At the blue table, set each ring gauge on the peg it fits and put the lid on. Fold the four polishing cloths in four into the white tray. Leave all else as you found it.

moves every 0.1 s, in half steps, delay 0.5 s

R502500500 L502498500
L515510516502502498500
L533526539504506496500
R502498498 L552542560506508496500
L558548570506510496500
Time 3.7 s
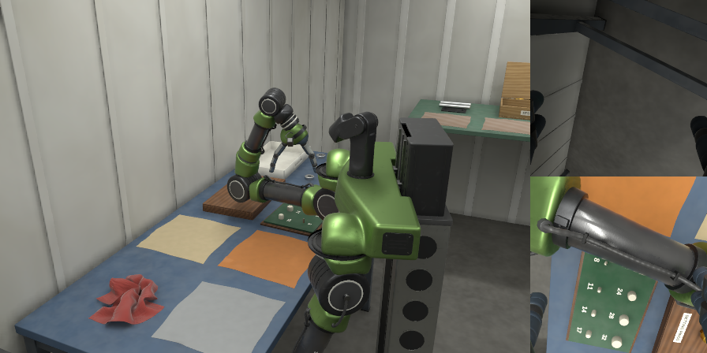C522 R520652627501600500401501514126t500425646i512574647m488574647e478676648 L410808455453588490588545484126t500575645i512426647m488426647e506754477

L563552572506510494500
L563552574508512494500
L563552572508512492500
L562548570508512494500
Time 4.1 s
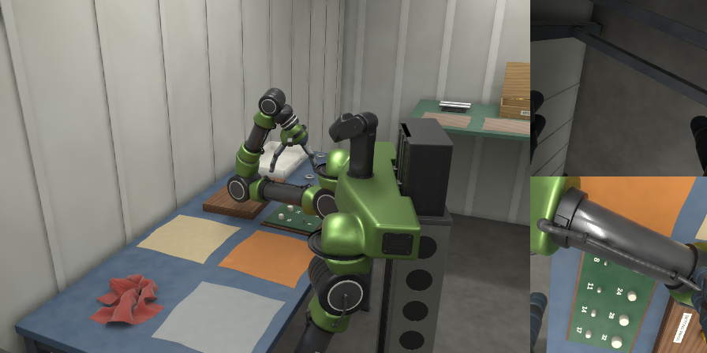C522 R520652628501600500401501514126t500425646i512574647m488574647e478676648 L413811458454589492588544483126t500575645i512426647m488426647e507754478

L564544566508510494500
L570540560508510494500
L576534551508510494500
L581528541506508494500
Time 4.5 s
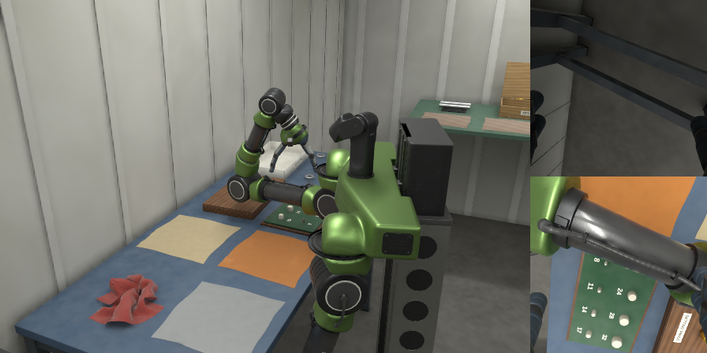C522 R520652627501600500401501514126t500425646i512574647m488574647e478676648 L424820471457590498588541479126t500575645i512426647m488426647e517757481

L585518533504504494500
L591512525504502492500
L597504515502500492500
L602498506502498492500
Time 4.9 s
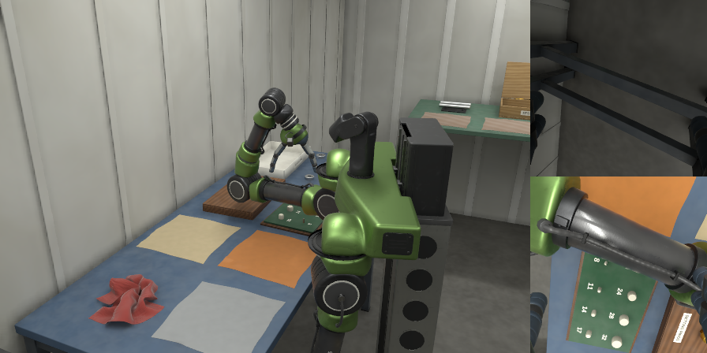C522 R520652627501600500401501514126t500425646i512574647m488574647e478676648 L435828483461592504589539475126t500575645i512426647m488426647e526759482

L606494500502498494500
L608492498502498494500
L608490496502498492500
L608490496502498492500
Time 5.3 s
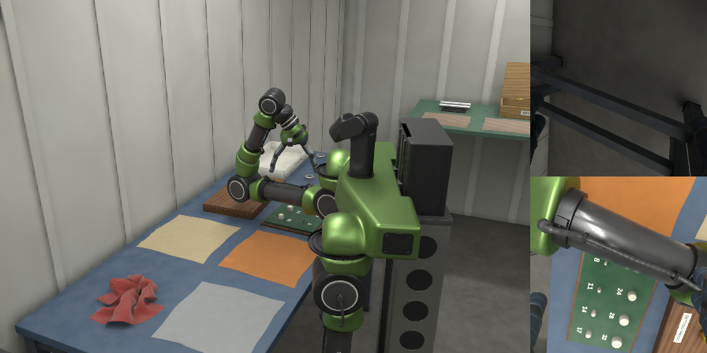C522 R520652627501600500401501514126t500425646i512574647m488574647e478676648 L450831488465593507589536473126t500575645i512426647m488426647e538760482

L608490496502498492500
L608490496502498492500
L608490496502498494500
L608490496502498494500
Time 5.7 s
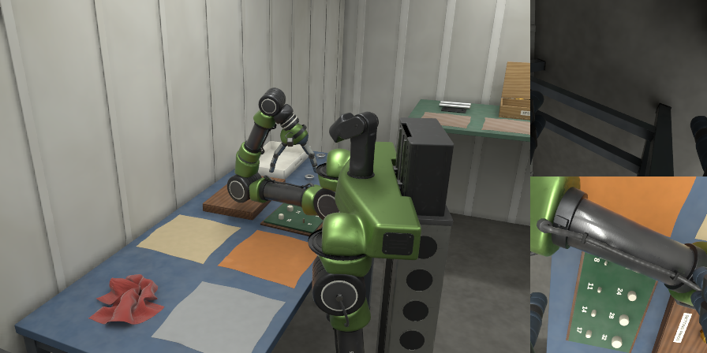C522 R520652627501600500401501514126t500425646i512574647m488574647e478676648 L469830488468595507591532475126t500575645i512426647m488426647e553758481

L610490496502498494500
L608488496502498492500
L608488494502498492500
L608490494502498492500
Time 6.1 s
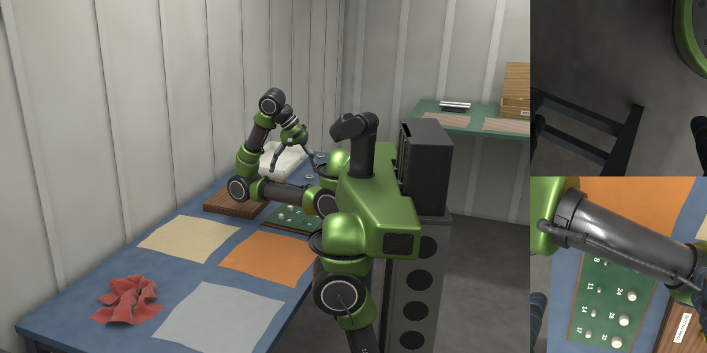C522 R520652627501600500401501514126t500425646i512574647m488574647e478676648 L487828488473596508593528476126t500575645i512426647m488426647e569754479

L610490496502498492500
L608490496502498494500
L586492497502498494500
L550496496
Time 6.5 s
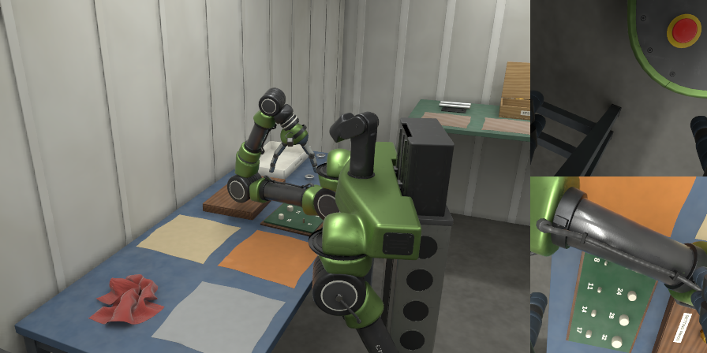C522 R520652627501600500401501514126t500425646i512574647m488574647e478676648 L506827487477597508594525477126t500575645i512426647m488426647e584747477

L520498499
hold
hold
hold
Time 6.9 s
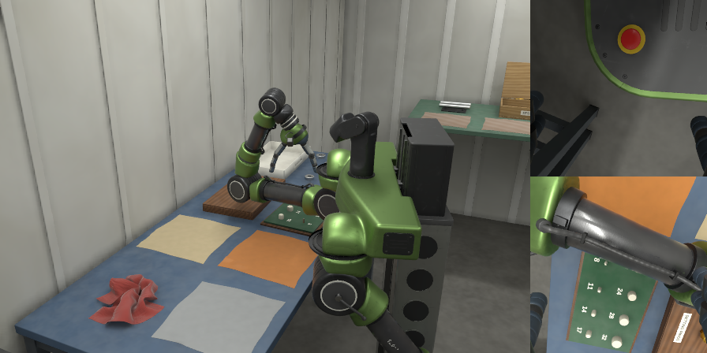C522 R520652628501600500401501514126t500425646i512574647m488574647e478676648 L525825486481598509595521479126t500575645i512426647m488426647e597738474

B499498499
B497492497
B494484494
B491475492
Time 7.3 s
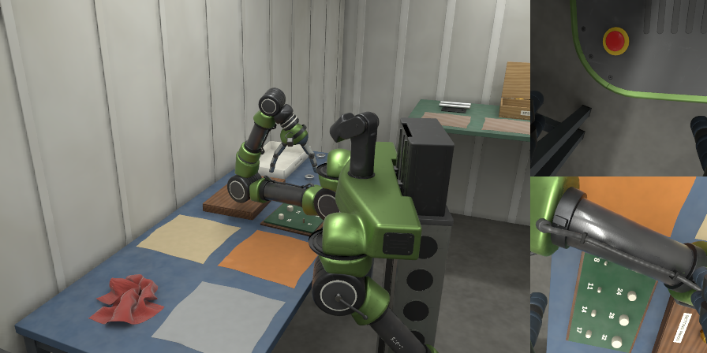C522 R520652628501600500401501514126t500425646i512574647m488574647e478676648 L529824486482598509596520479126t500575645i512426647m488426647e602734473

B488467489
B485459486
B482453483
B480447482
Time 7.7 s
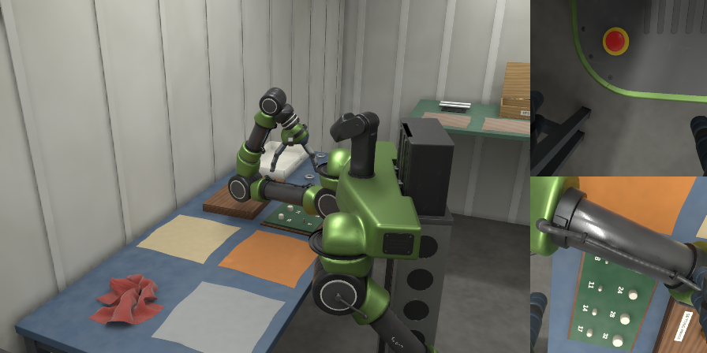C522 R521651629501600500401501514126t500425646i512574647m488574647e479676649 L530825488482598509596520479126t500575645i512426647m488426647e602734474

R504500502 B478442480
B476438478
B475435477
B474433477
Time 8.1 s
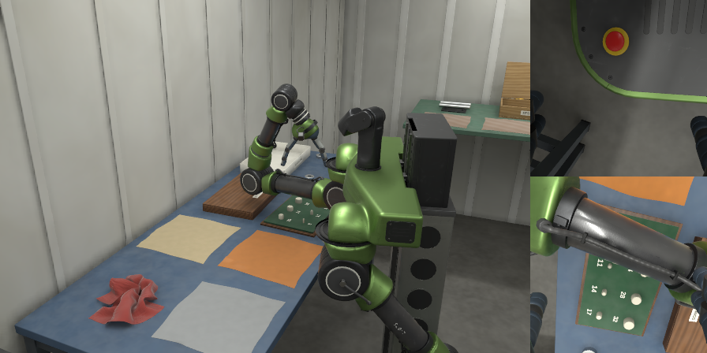C522 R532652644501600500402501518126t500425646i512574647m488574647e489676664 L536825503482598510595520475126t500575645i512426647m488426647e607734485

B474431476
B474431476
B474432476
B475435477
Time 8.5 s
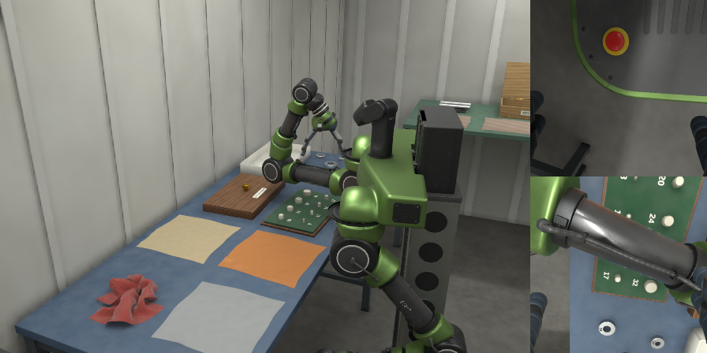C522 R552652669501600500403501524126t500425646i512574647m488574647e509676690 L547825527483598511593520470126t500575645i512426647m488426647e616734505

L500500498 B476438478
B478442480
B480447482
B483454483
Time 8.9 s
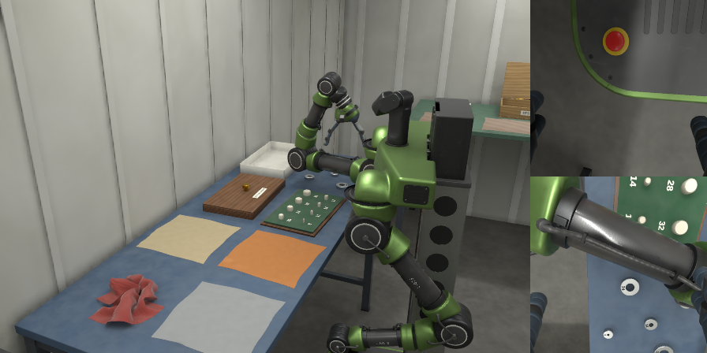C522 R576652697501600500405501530126t500425646i512574647m488574647e535676720 L561824555484598512591520463126t500575645i512426647m488426647e629734528

B485460485
B488467488
B491475492
B494483494
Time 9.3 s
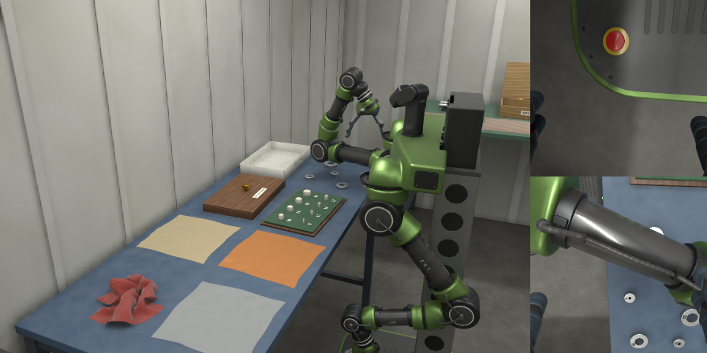C522 R600652719501600500407501536126t500425646i512574647m488574647e561676746 L576824579484598513589520458126t500575645i512426647m488426647e642734549

B497492497
hold
hold
hold
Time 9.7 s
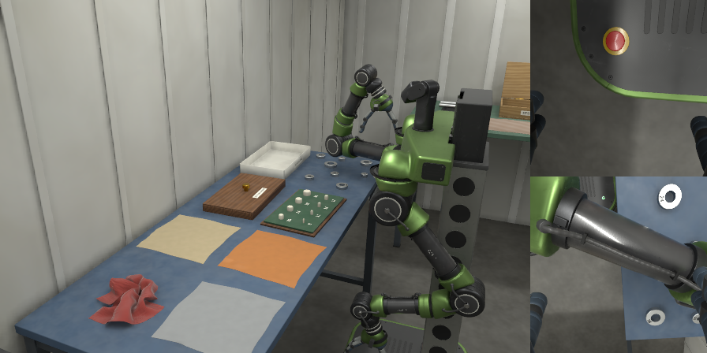C522 R615652733500600500408501540126t500425646i512574647m488574647e578676762 L586824594485598513587520454126t500575645i512426647m488426647e652734562

hold
hold
hold
hold
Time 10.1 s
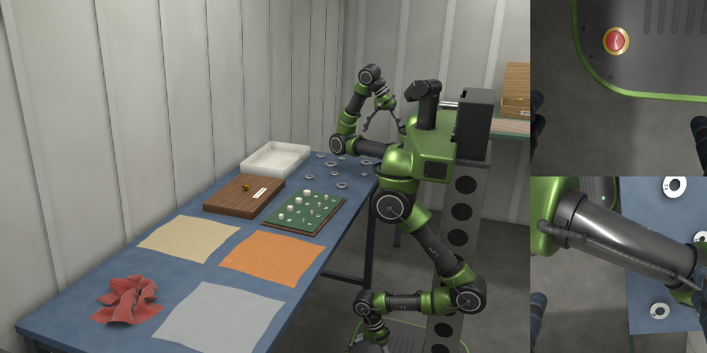C522 R618652735501600500409501541126t500425646i512574647m488574647e583676766 L588824597485598514586520454126t500575645i512426647m488426647e654734565

hold
R502496498 L500498500
R502492498e500492500 L500492500e500492500
R502484498e500486500 L500484500e500484500
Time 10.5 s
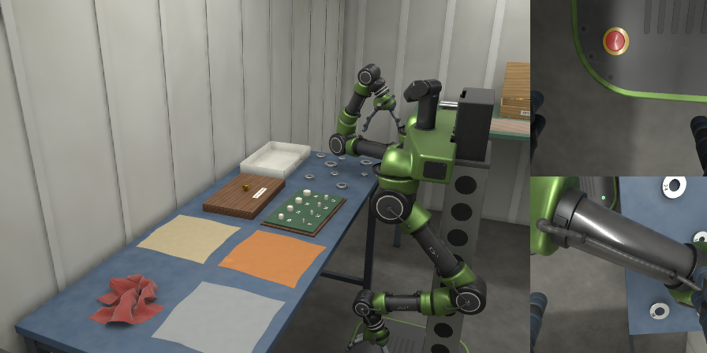C522 R618652735501600500409501541126t500425646i512574647m488574647e583676766 L588824596485598514586520454126t500575645i512426647m488426647e654734565

R502476498e500478500 L502476498e500476502
R502468498e500470500 L502470498e500468500
R502460498e500462500 L500462498e500462500
R500452498e500454500 L500454500e500454500
R500446498e500446500 L500446500e500450500
R500438498e498440500 L500440500e502446498
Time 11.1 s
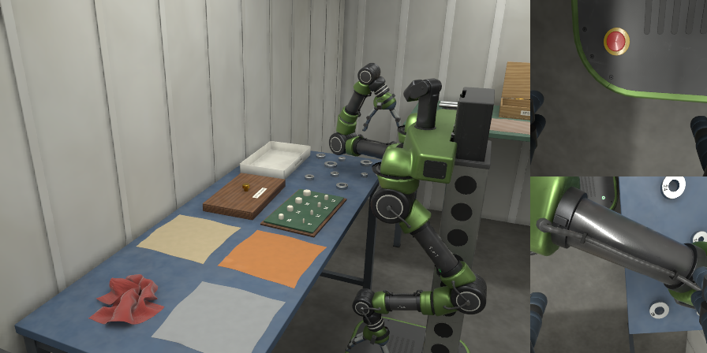C522 R618651735501600500409501541126t500425646i512574647m488574647e583675766 L587823597485598514586520454126t500575645i512426647m488426647e654733565

R502438498e500438500 L502438498e502446500
R502442496e500442500 L502444498e502448500
R502448496e500448500 L500450498e500450500
R502448498e500448500 L500448500e500450500
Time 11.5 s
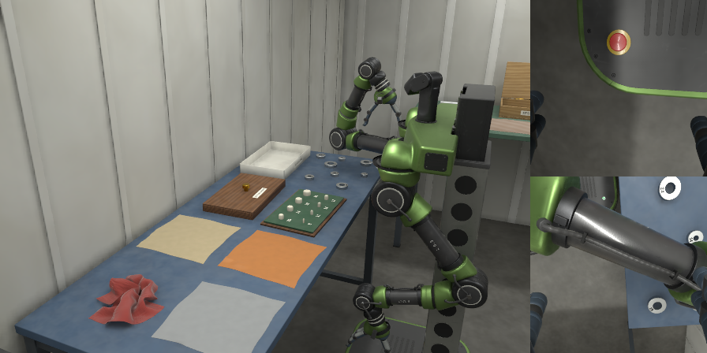C522 R618644735501600500409501541126t500425646i512574647m488574647e583669766 L588817596485598513586520454126t500575645i512426647m488426647e654727565

R502450498e500450500 L500450500e498450500
R502448498e500450500 L500450500e500448500
R502448498e500450500 L500450500e500448500
R502446498e500446500 L500446498e500448500
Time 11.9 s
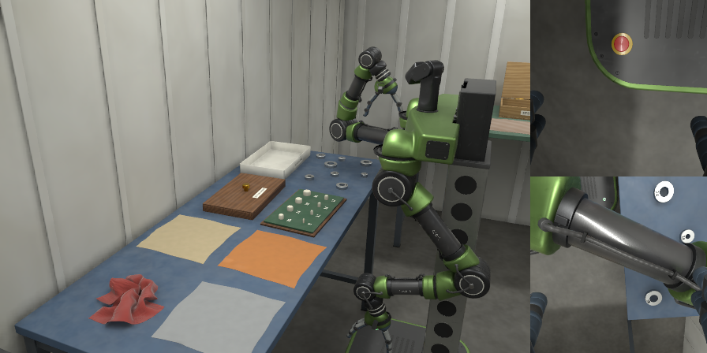C522 R618634735501600500409501541126t500425646i512574647m488574647e583658766 L588807596485598513586519454126t500575645i512426647m488426647e654718565

R502448498e500448500 L500448498e500448500
R502446498e500446500 L502446498e500448500
R500448498e500448500 L500448500e500448500
R500448498e500450500 L500448500e500448500
